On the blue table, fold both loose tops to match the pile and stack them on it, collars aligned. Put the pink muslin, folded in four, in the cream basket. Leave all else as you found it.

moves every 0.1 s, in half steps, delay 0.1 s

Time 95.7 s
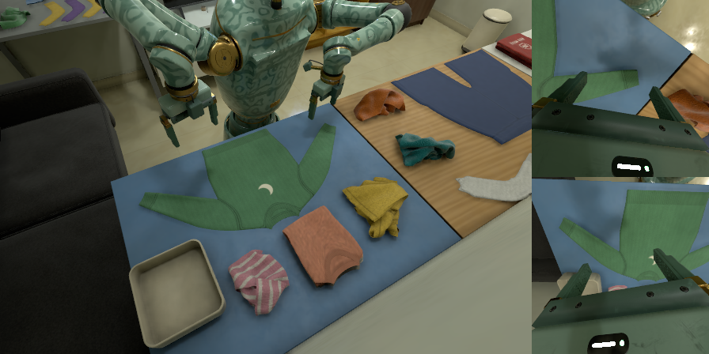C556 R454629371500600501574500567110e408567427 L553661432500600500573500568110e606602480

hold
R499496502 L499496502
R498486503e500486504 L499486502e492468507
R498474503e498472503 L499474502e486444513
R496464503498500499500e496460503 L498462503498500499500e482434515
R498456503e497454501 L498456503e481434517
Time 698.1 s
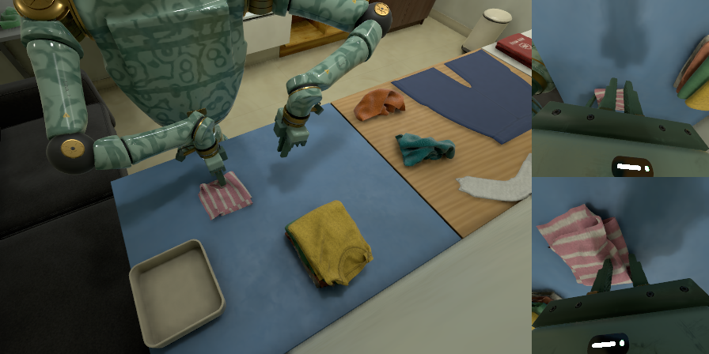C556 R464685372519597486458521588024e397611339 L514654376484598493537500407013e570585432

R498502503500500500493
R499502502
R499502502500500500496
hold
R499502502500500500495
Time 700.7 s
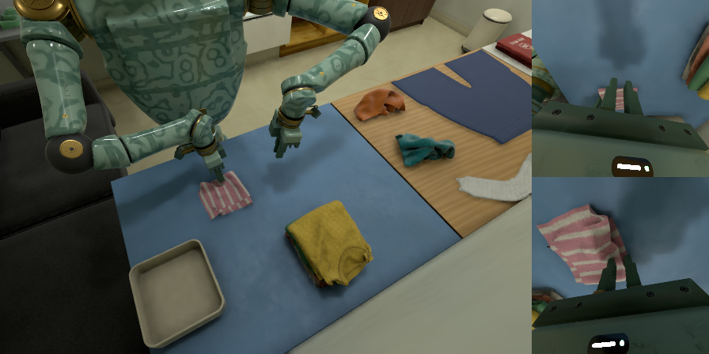C556 R463683373520597486458521588016e396610338 L510656376483598493520497402015e569587428

R497488501502500497503 L472512501492530498500
R497488501503500495500 L470512501491530500500
R496490500503500495503 L470512501489530499503
R496490500504500493500 L470514500488530500500
R496490500504500493500 L470514500488530500500
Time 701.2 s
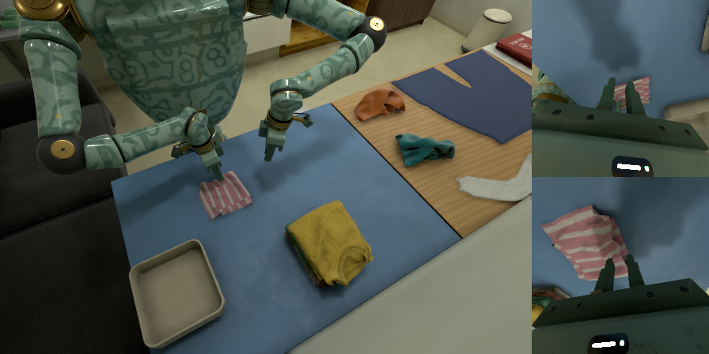C556 R462681373524596489459521589022e392610337 L502659376483598490492489401019e567591425

R494490499503500495500 L470514501489530499500
R492490498503500495505 L468514500489530499503
R493490496504500493500 L468514500488530500500
R493490496504500493503 L470514501488528500500
R493490496504500493500 L470516501488530500500
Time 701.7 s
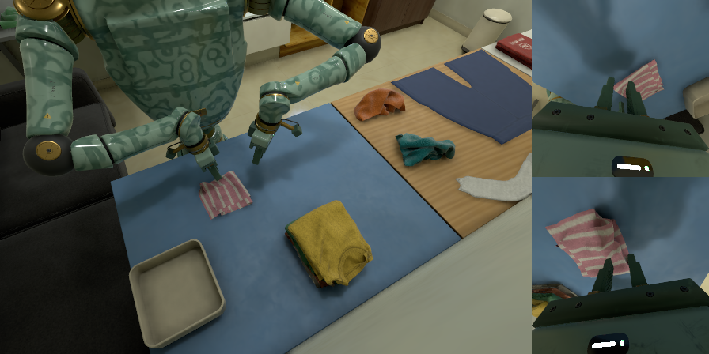C556 R461678373530595492461520590030e386609336 L494664376480597486465480409022e564596422

R493490496504500493500 L471516502489530499503
R493490496503500495500 L471516502489530499500
R493488496501500494505 L471516502488528500500
R495488497502500492500 L471520502489528503500
R495488497504500493500 L473520503489530503503
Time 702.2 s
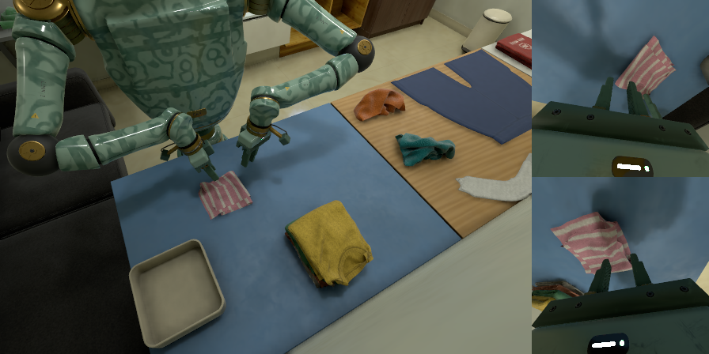C556 R459675372536593495462520590035e380607335 L486668376476595483442471424025e561602419

R494488494503500495500 L472520505487530502500
R494488494503500495504 L473518503488528500500
R493488496503500495500 L477518505490526501500
R493490496503500495500 L480516503490522501500
R497492498 L485512503493516501500
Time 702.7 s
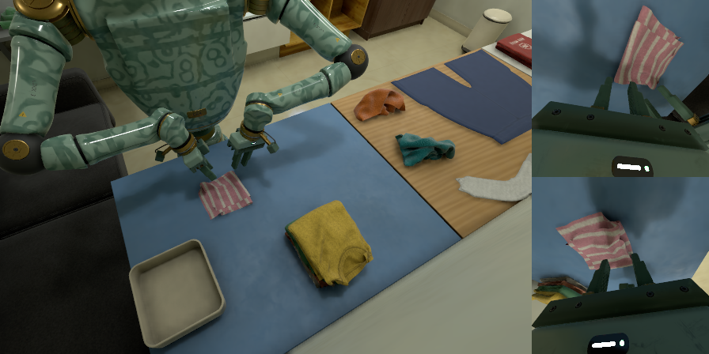C556 R457672370541591497463519591039e374606335 L479674377470593481425464445028e558606419

R498496499501500498500 L492506502496510500500
R498498499501500498500 L496502503
hold
hold
hold
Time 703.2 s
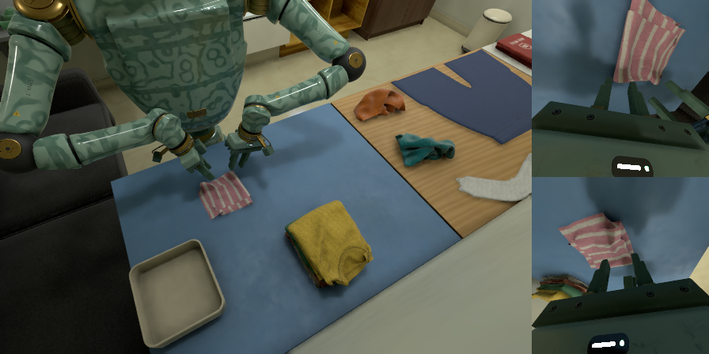C556 R457671370542591498463519591039e373605335 L478675377469593480421463451028e558607419

L498502499
L497506496
L496510495501502498500
L494516494502502497500
L491520495504502497500
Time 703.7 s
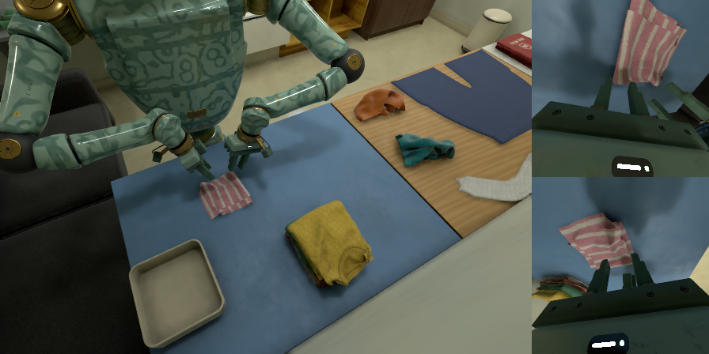C556 R457672370542591498463519591039e373605335 L477677376469593481420464451028e556608417

L491522495504502497500
L493520496
L493518496
L495514497
L496508500
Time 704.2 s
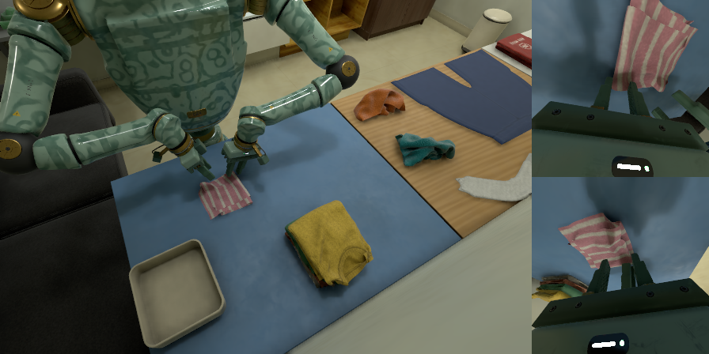C556 R457672370542591498463519591039e373605335 L475683375470594483420466451028e553611415

hold
hold
L500500500
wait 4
L498500499
L498502499
L498504499
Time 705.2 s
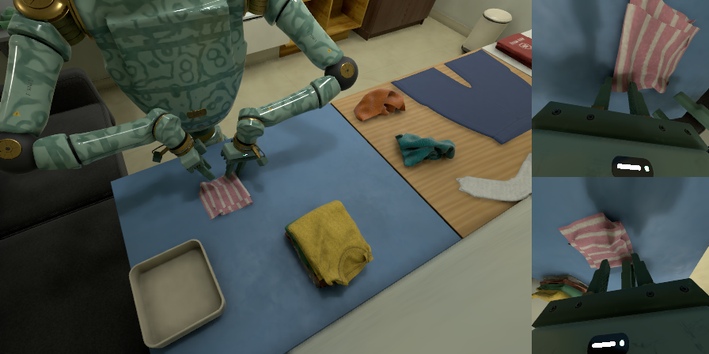C556 R457672370542591498463519591039e373605335 L475683375470594483420466452028e553611414

L500504500500500500496
hold
L501502503500500500494
hold
L500502500
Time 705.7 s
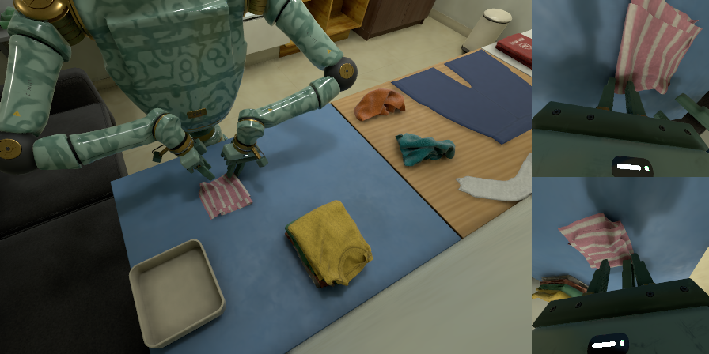C556 R457672370542591498463519591039e373605335 L475684375470594483420466452019e553612415

L498502499
L498502499500500500493
L500502500
L499504502
L499504502
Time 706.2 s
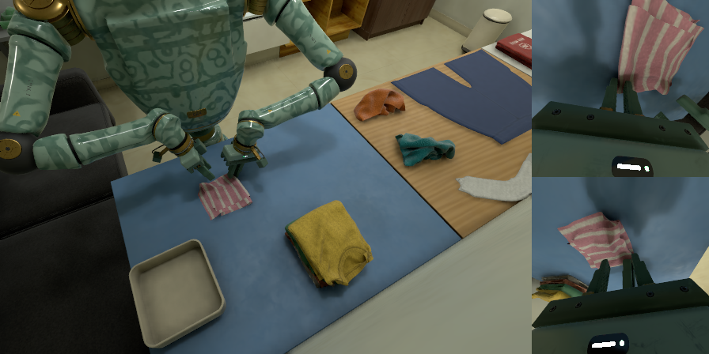C556 R457672370542591498463519591039e373605335 L475685375470594483420466452012e552612414

L500504500500500500497
L500502500500500500497
hold
hold
L502502501500500500495
hold
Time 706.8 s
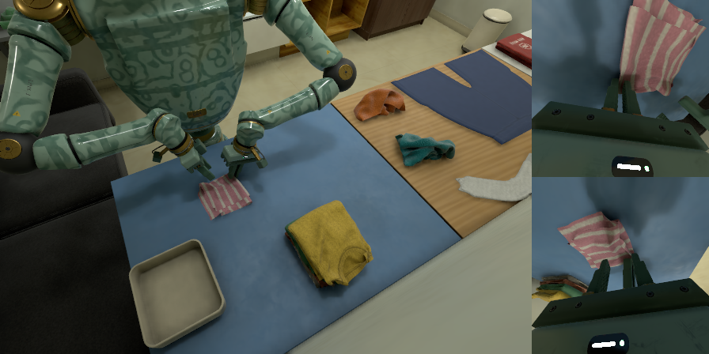C556 R457672370542591498463519591039e373605335 L474686375470594483420466452003e552612415

L502504501
hold
hold
L502504501498500499490
hold
L502504501501500498500
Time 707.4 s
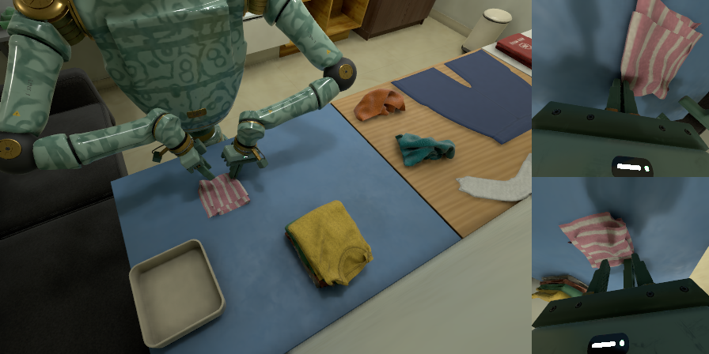C556 R457672370542591498463519591039e373605335 L475686375470594482420465452003e552612415

hold
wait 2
L502500501
R502500501 L502496501497500501500
R502502501498500499500 L501488498496500503500
R501504503497500498503 L499480497497500505500
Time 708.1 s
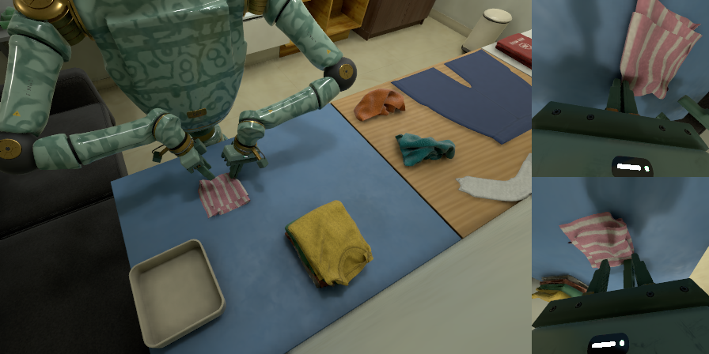C556 R457672370542591498463519591039e373606335 L475685375469593482420464452002e553612416

R500504504 L499474497496500507500
R500504504497502498500 L499470497494500510500
R500504504 L499468497492502510500
R502506505497500498500 L500468496492502510500
R501506503497500498500 L498470495495500509500
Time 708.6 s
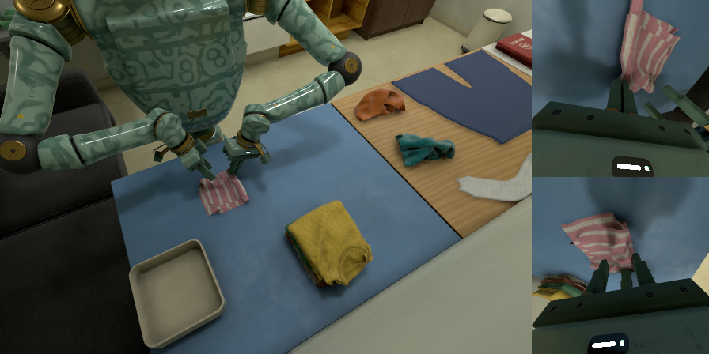C556 R457673371543590495464522591042e373608336 L475678374463590477422456454002e557609419

R501504503 L499474497495500509500
R499502502498502499500 L498482499
L498490499498500503500
R499500502
hold
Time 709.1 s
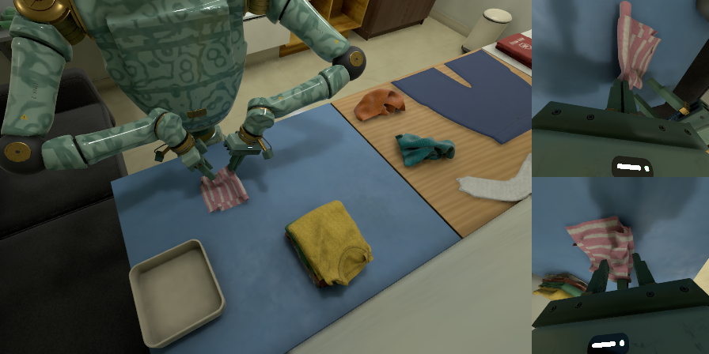C556 R458674371544589493465524591042e373609337 L475673373458587475425451456002e559607421

hold
hold
hold
L501500503
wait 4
R501500503499500502500
